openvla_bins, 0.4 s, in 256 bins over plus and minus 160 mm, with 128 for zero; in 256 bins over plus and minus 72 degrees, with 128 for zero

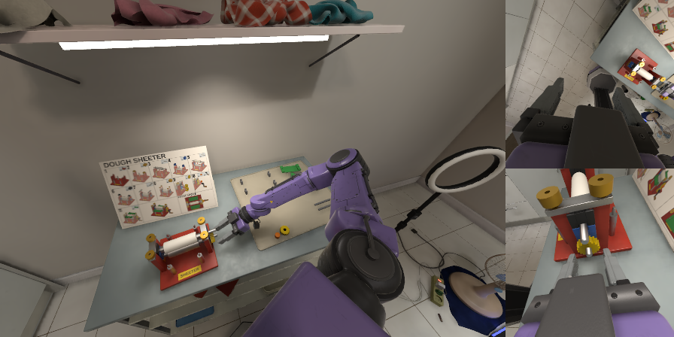R -135 269 688, -80 60 9, -39 -61 69, 50. L -559 125 224, 0 74 67, 74 -45 50, 94. Base. Head -42 42. Camera 718, 0 -74 -67

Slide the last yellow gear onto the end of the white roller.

143 90 103 128 131 128 135 128 128 128 128 128 128 255 128 128 128 128 128
